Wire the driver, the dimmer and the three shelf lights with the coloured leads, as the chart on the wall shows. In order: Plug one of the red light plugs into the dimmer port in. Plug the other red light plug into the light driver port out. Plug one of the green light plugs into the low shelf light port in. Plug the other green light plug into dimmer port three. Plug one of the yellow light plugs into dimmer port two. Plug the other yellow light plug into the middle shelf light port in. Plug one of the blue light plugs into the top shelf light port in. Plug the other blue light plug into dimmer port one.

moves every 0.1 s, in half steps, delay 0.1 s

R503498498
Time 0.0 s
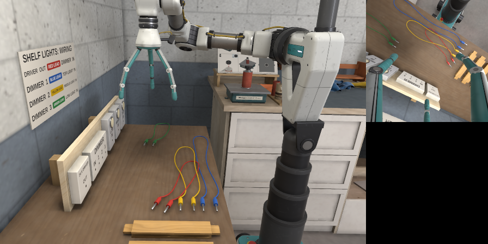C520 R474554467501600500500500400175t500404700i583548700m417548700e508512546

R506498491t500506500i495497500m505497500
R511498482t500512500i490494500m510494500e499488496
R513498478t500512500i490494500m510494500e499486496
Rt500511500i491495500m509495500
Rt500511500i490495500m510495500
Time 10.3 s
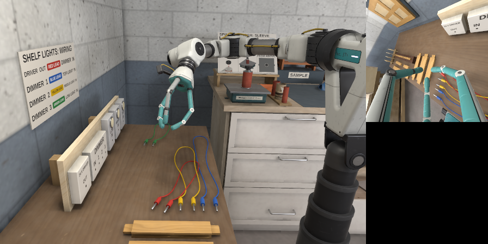C520 R490571438474567430523575563026t500481700i517510700m483510700e560521561

R502498496
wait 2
R503500498
R503508498e501530502
R503520498e501554502
R502538499e498578501
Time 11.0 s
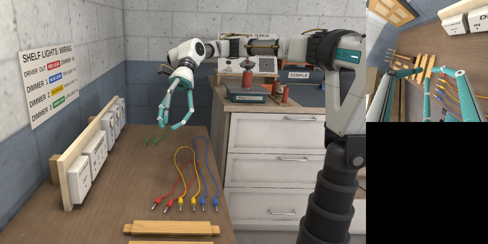C520 R490571438474567430523575563026t500481700i517510700m483510700e560522561

R502552499e498594501
R502566499502500499500e497602502
R502576499e497608502
R500576497e497604502
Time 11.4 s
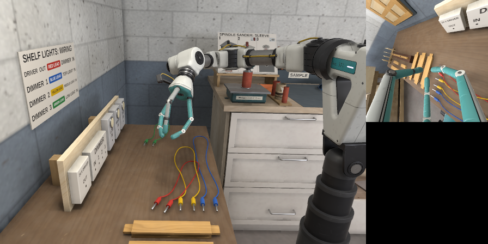C520 R490580438474567430523574563026t500481700i517510700m483510700e559534561

R500568497e495592504
R500560497500500500500e495586504
R503556498e495580506
R503558498e495584506
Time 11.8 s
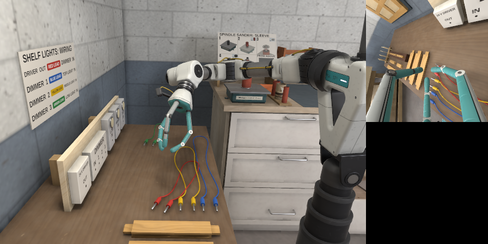C520 R490591438475567430524574563026t500481700i517510700m483510700e558549561

R502560499e494584505
R502556499e492580506
R502556499e492582506
R503554498e491582504
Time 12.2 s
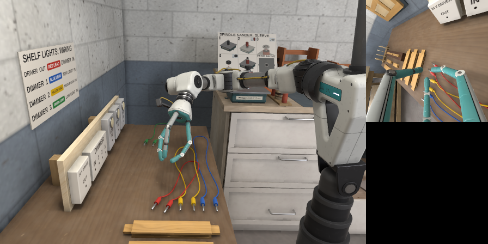C520 R490600438475567430524574563026t500481700i517510700m483510700e557561562

R502554496e491582504
R503552498e491582504
R503548498e491582504
R502540499e488582504
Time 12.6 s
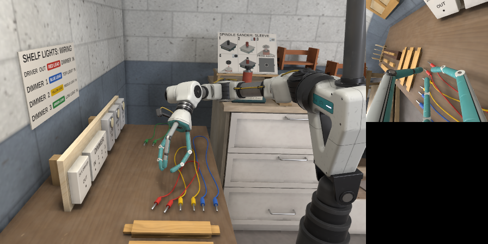C520 R490609438475567430524574563026t500481700i517510700m483510700e554576562

R503528498e490574503
R503514498500500503500e493554500
R503502498e498532501
hold
